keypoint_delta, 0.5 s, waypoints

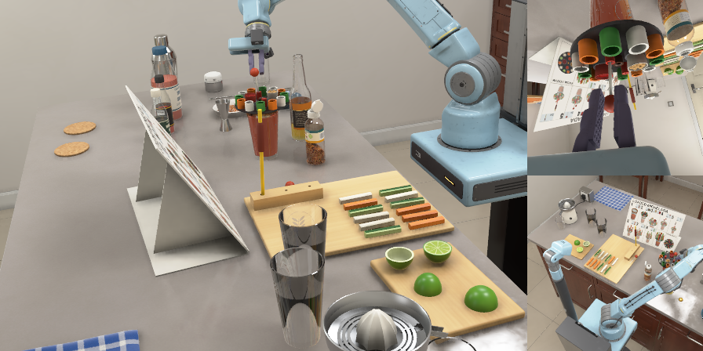R -51 491 1669, -3 77 -63, 100 0 -4, 13. Base. Camera 714, -3 43 90, 100 8 0

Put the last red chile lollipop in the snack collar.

R503443470505521527503513516 B500499500
